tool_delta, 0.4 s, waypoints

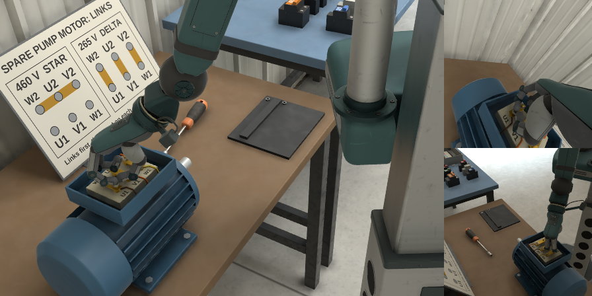R -227 660 710, -11 98 -14, -99 -10 9, 0, tips 11 39 105, 23 50 106, 6 45 72. Base. Camera 868, -4 64 77, 100 6 0

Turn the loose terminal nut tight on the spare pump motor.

R501502501500500500501t506501499i498501500m500500499 B500500500
